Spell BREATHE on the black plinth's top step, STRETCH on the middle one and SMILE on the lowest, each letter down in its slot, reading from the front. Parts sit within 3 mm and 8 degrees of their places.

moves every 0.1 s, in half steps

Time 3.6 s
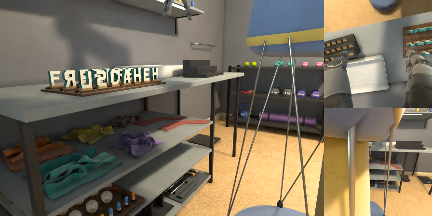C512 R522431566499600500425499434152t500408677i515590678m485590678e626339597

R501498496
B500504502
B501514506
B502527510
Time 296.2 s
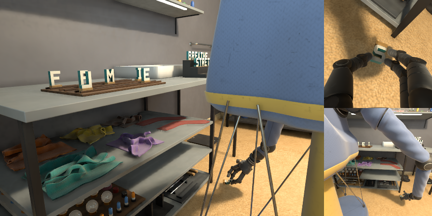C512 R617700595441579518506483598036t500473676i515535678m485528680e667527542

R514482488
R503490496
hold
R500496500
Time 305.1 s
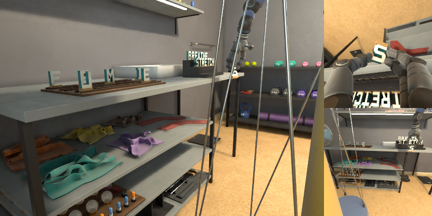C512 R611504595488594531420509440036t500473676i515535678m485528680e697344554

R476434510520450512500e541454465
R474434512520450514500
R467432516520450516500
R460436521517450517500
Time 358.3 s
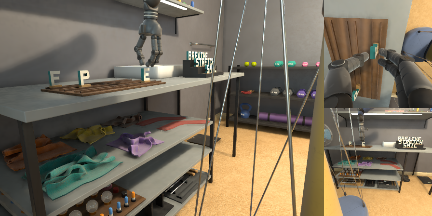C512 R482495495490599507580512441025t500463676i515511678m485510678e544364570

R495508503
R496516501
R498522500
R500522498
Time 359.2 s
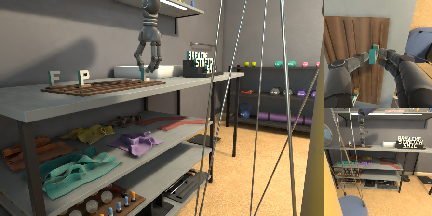C512 R482501495490599507580512441025t500463676i515511678m485510678e544368569

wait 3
R501498496
hold
hold
R500498498
Rt500504500i500494497m500494497
hold
Ri500494497m500494497
Rt500502500i500496498m500496498
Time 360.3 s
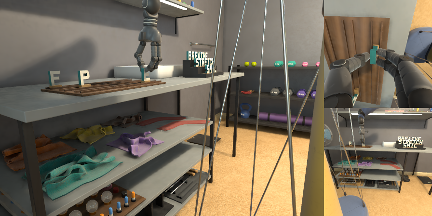C512 R482501496490599507580512441016t500467676i515505675m485505675e545369569

Ri500497498m500497498
Ri500497498m500497498
Rt500503500i500496498m500496498
Rt500504500i500495497m500495497
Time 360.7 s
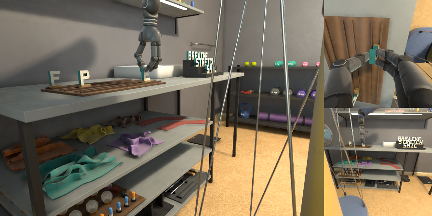C512 R482501496490599507580512441014t500467677i515503674m485503673e545369569

Rt500505500i500495497m500495497
Rt500506499i500495497m500495497
Rt500507498i500495497m500495497
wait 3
R502494498
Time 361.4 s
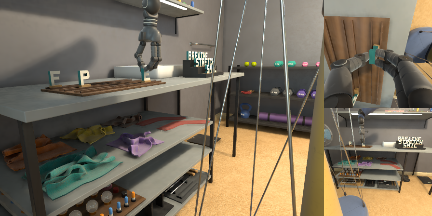C512 R482501496490599507580512441012t500467677i515501672m485501672e545369569

R504480501
R508464510
R527450531500498500500
R549446557e580450541
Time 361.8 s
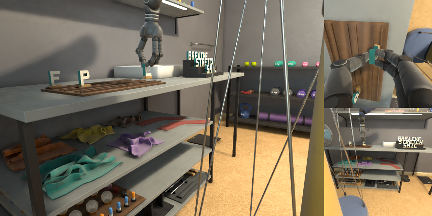C512 R484495499490599507580512442012t500467677i515501672m485501672e549364572

R567450581e613450549
R576462595500500500500e636462547
R581472602e649470541
R581478602502500500500e651472533
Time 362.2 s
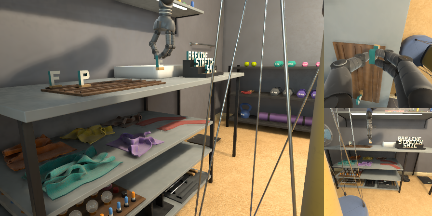C512 R500487519489599507580513442012t500467677i515501672m485501672e576354583

R581484602502498502500e657476522
R582488600e654480511
R583488604502498500500e653480505
R583490604e649486496
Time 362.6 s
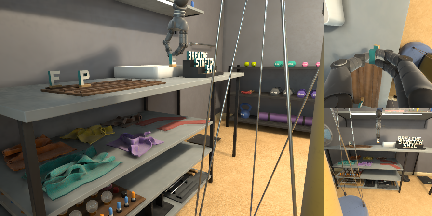C512 R517484543488599508581514443012t500467677i515501672m485501672e609349586

R583492604502500502500e649490486
R581490602504500503500e638490480
R583488602e630490477
R581484602502498502500e620492467
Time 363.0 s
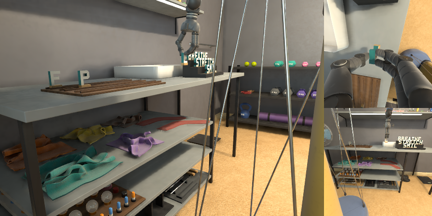C512 R535482566487599509581516444012t500467677i515501672m485501672e639347583

R579482604502498502500e616494466
R581480604504498503500e604496462
R583482602e592494464
R581484602e579500465
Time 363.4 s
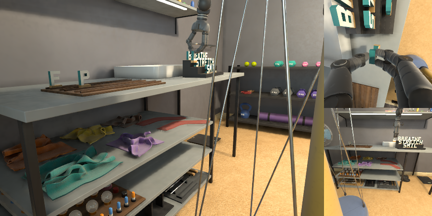C512 R552479590485598510582518445012t500467677i515501672m485501672e661345576

R581484604504498503500e571500466
R581488602
R583488604
R583490604502500500500
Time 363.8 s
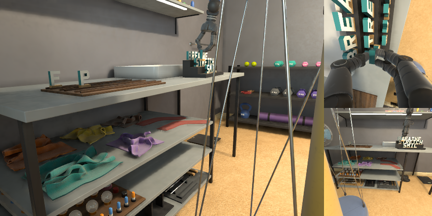C512 R569477613483598510582520447012t500467677i515501672m485501672e675345569

R581492602504498503500
R583494604
R585496605
R581500602502500500500e495498503
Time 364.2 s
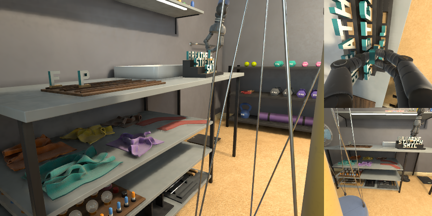C512 R587476637481598511582521448012t500467677i515501672m485501672e681346566

R576508597e482498511
R569516590504500501500e475500514
R555528567
R537540543504500501500
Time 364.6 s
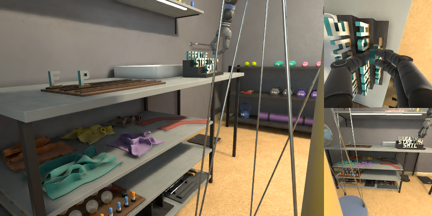C512 R601481657480597511582523448012t500467677i515501672m485501672e677346568

R514556515
R500564498
R496554491
R496536489502500500500
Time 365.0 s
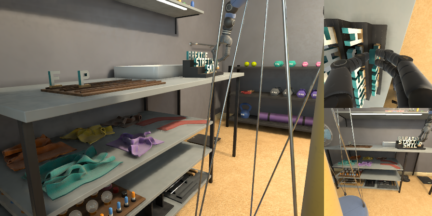C512 R603494659480597512582523448012t500467677i515501672m485501672e672349571

R499516492
hold
hold
R499496496
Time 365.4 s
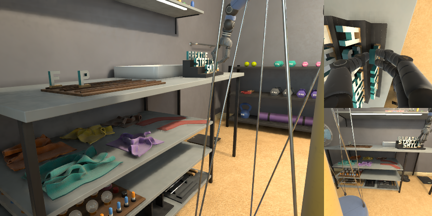C512 R603496659480597512582524449012t500467677i515501672m485501672e671350571

hold
hold
R499496496
hold
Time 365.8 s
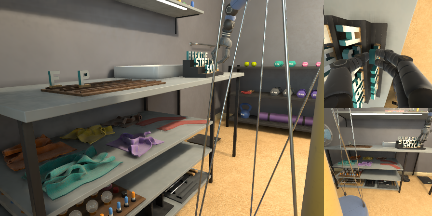C512 R602496659480597512582524449012t500467677i515501672m485501672e671350571

hold
hold
R502498498502498500500
R505500497502496500500
R503502496
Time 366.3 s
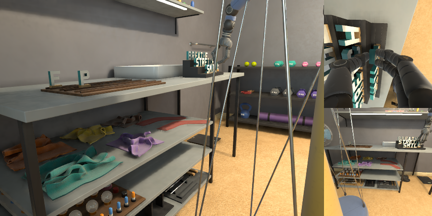C512 R603497659480597513583524450012t500467677i515501672m485501672e671350571

R501502496
R500504498
R500508498
R499510496
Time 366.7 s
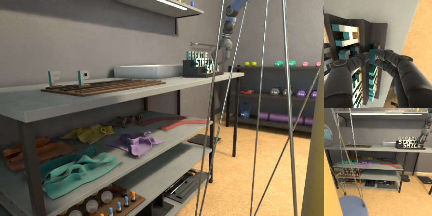C512 R603499659479597512583524450012t500467677i515501672m485501672e670351571

R501510496
R500504498
hold
hold
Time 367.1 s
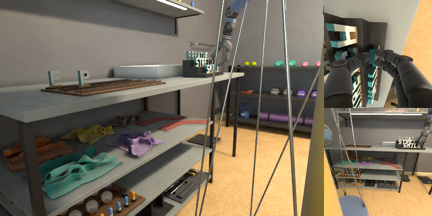C512 R603501659479597513583524450011t500467677i515501672m485501672e669351572

hold
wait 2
R503496496
hold
hold
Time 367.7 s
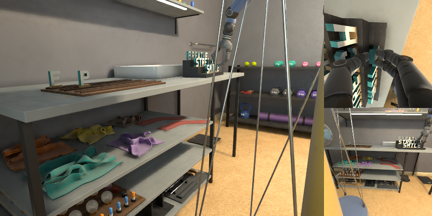C512 R603501659479597513583524450012t500467677i515501672m485501672e670351572

R500494498
hold
Rt500495500i500506503m500506503
Ri500505502m500505502
Rt500494500i500506503m500506503
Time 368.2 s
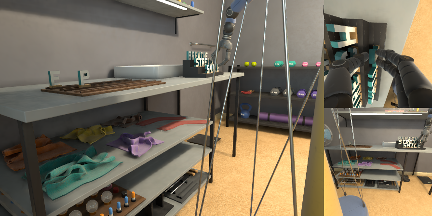C512 R603501659479597513583524450020t500463677i515505674m485505674e670351572

Rt500497500i500505502m500505502
Rt500501500i500505502m500505502
Ri500504501m500504501
Ri500504501m500504501
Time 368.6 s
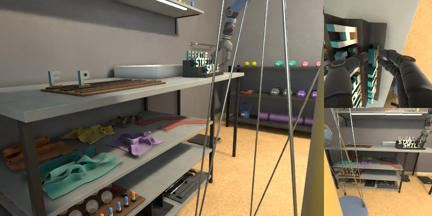C512 R603501659479597513583524450025t500463677i515511676m485510676e670351572

Ri500504500m500504500
Ri500504500m500504500
Ri500504501m500504501
Ri500505501m500505501
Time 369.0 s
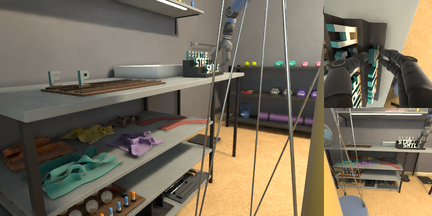C512 R603501659479597513583524450030t500463677i515515677m485515676e670351572

Ri500505501m500505501
Rm500505501
R501492496i500504501m500505501
R501474496i500504501m500505501
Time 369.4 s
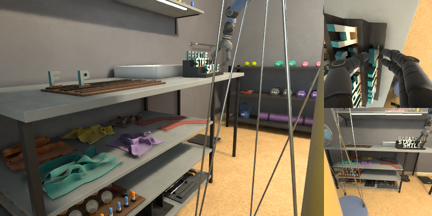C512 R603500659479597513583524450035t500463677i515520678m485521678e670351572

R503450496i500504500m500504500
R507422493i500504500m500504500
R512402488i500504500m500504500
R520392481t500501500i500505501m500505501
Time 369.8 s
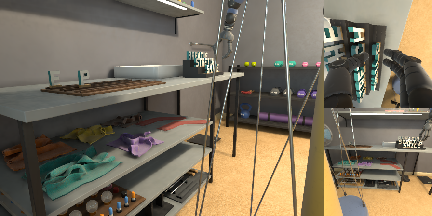C512 R605483657479597513583525450040t500463677i515525678m485526678e679348567

R529394477i500505500m500505500
R540408471i500504500m500505500
R549424466i500504500m500505500
R553456463i500505500m500505500
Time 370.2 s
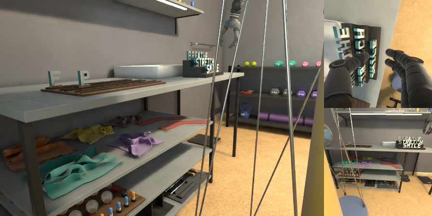C512 R615465652479597514583525450045t500464677i515530678m485532678e693346557

R551488464i500505500m500505500
R539512473i500505500m500505500
R524522482i500505500m500505500
R510514490i500505500m500505500e498506500
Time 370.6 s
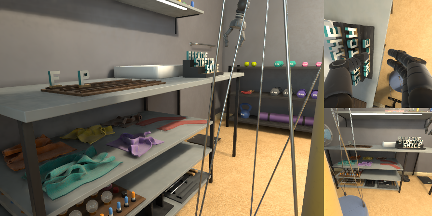C512 R622468647479597513583524450051t500464677i515537678m485538678e700347552

R503504492i500505500m500505500e496506501
Ri500505500m500505500e494504501
Ri500505500m500505500
Ri500505500m500505500
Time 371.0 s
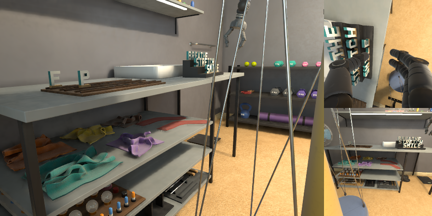C512 R622468647479597513583524450056t500464677i515542678m485544678e700348551

Ri500505500
hold
hold
hold
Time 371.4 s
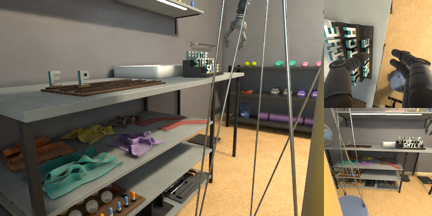C512 R622468647479597513583524450060t500464677i515546678m485546678e700348551

hold
hold
hold
hold
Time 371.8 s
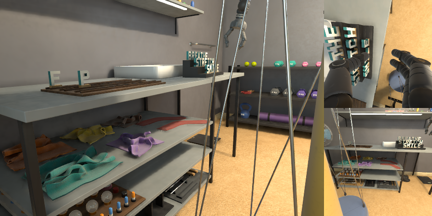C512 R622468647479597513583524450060t500464677i515546678m485546678e700348551

done
